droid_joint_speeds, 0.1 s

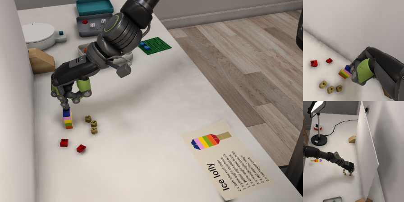R joints 115 9 29 73 71 23 -87, 676 -46 63, 21 4 -98, 98 -2 20, 0, tips 22 46 76, 21 54 110, 6 50 71, -12 46 64, -27 44 58. Torso joints 672. Camera 581 559 520, -13 -78 -61, -98 18 -1

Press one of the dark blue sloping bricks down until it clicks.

[0.00, 0.00, 0.00, 0.00, 0.00, 0.00, 0.00, 1.00, 0.000, 0.000, 0.000, 0.000, 0.000, 0.000, 0.000, 0.000, 0.000, 0.000, 0.000, 0.000, 0.000, 0.000, 0.000, 0.000]
